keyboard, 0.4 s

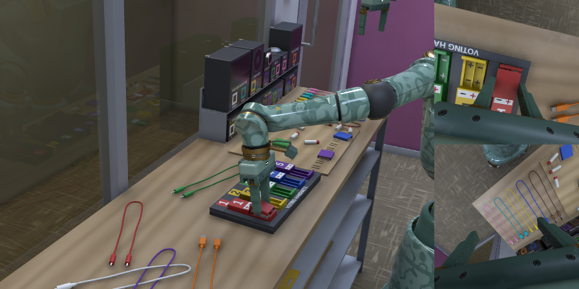R 575 445 2094, 0 100 0, -76 0 -65, 110. L 137 704 1254, 15 98 -12, -47 -3 -88, 41. Base. Camera 1555, 2 40 92, 100 -4 0

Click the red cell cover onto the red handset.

L> f6 k3 l5 x7
